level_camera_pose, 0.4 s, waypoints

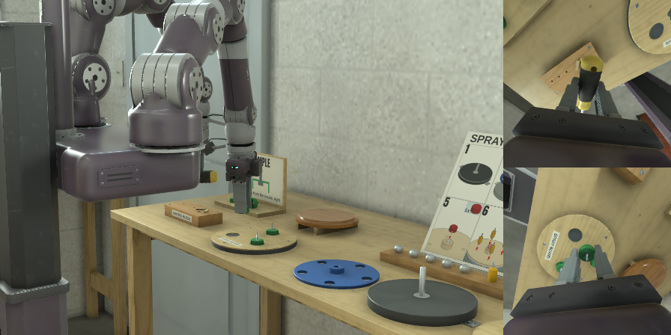R -18 365 1611, 3 99 12, 28 -12 95, 29. L -141 321 1759, -1 100 0, -12 0 -99, 32. Base. Camera 447, 0 17 99, 100 -1 0
R495591653503599512528488595029 L465580690499600500488500401032 B500500500

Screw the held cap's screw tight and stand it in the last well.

R494593650501600500529500596019 L463584692500600499541499409000
